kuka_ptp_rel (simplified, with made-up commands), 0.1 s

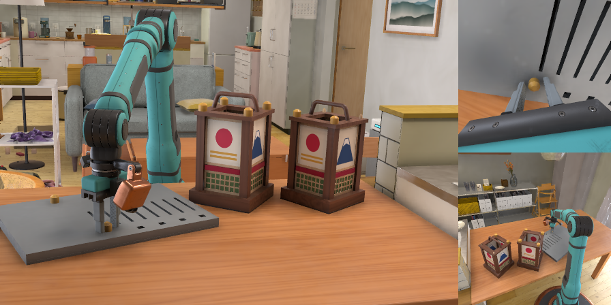R joints 33 10 106 0 63 -63, 623 -360 40, 1 0 -100, -50 87 0, 36. Camera 1846 -696 519, -86 45 -24, 46 89 3

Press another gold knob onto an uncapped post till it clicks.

PTP_REL {A1 0.04, A2 0.08, A3 -0.01, A4 0.01, A5 0.06, A6 -0.04}
GRIP(0.0)
